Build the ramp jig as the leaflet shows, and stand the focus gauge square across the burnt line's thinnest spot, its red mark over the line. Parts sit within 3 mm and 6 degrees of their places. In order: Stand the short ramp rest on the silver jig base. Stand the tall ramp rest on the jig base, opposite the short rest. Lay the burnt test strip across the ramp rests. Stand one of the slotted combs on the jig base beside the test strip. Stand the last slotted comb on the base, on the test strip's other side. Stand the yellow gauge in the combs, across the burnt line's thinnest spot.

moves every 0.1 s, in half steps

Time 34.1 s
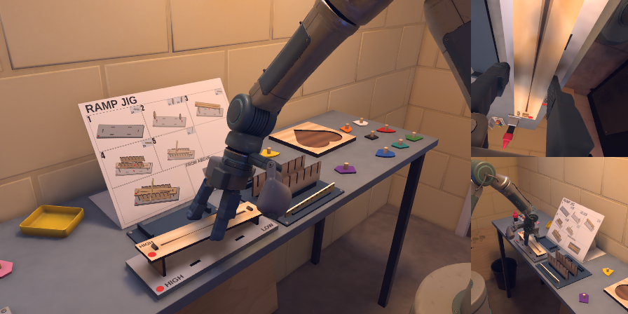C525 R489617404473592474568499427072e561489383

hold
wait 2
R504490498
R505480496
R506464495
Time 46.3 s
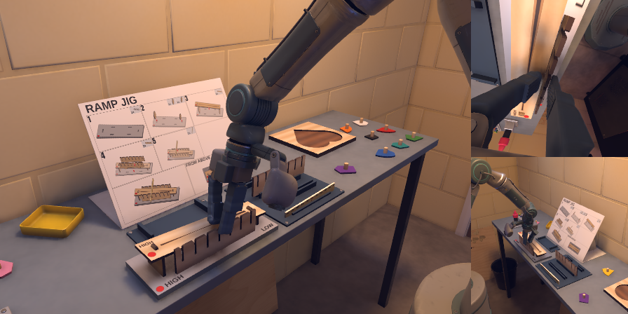C525 R494611404479595477568497427016e564486380

R514446515501512498500
R520450537501524496500
R529464556500544493500
R531478565500560493500
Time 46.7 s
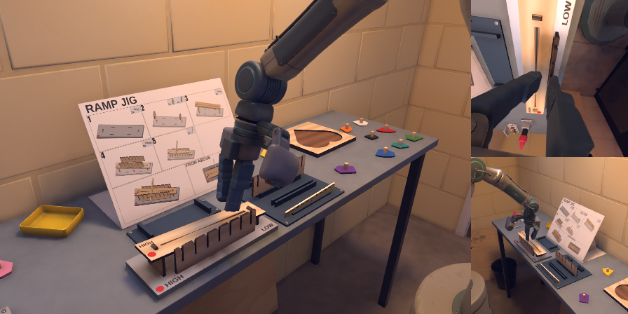C525 R498603412478596483550496413016e570482378

R533486566503572492500
R533490566505576494500
R532492561505578496500
R531494560504578498500
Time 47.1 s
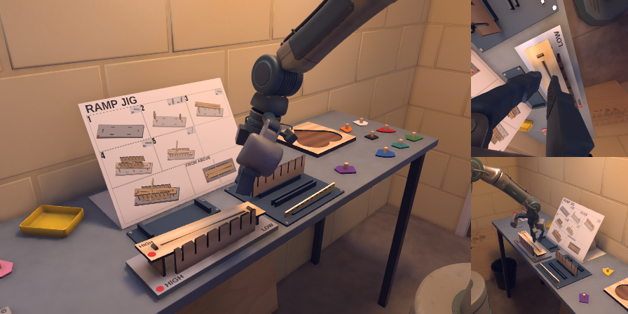C525 R504601425476597497499497400016e575480378

R529494556503578500500
R527496555499578502506
R527496555496578505500
R527496555494578505500
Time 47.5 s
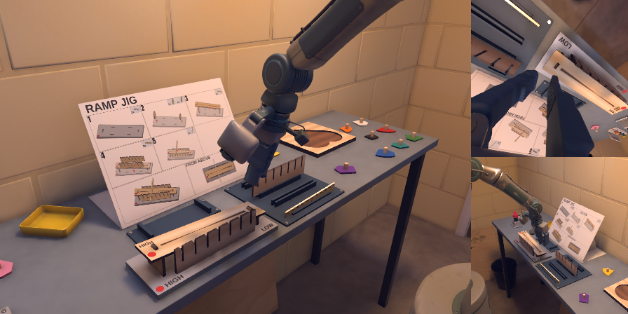C525 R510601437476597509446494416022e578480379

R528496550491578506500
R528496550486578505500
R527496547481576506500
R526498549478576506500
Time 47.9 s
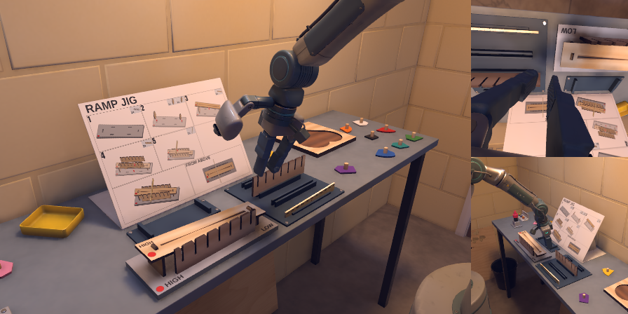C525 R515601447478597510411484457022e579481383

R527498547474574505500
R527498547470572503500
R527498547469570502500
R527498547466570500500
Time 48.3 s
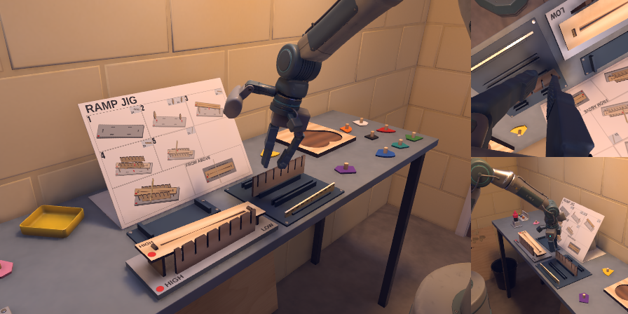C525 R520601458478598500403478510022e579484391

R529498549465568497500
R529500549466564495500
R527502547469560495500
R526502546472554494500
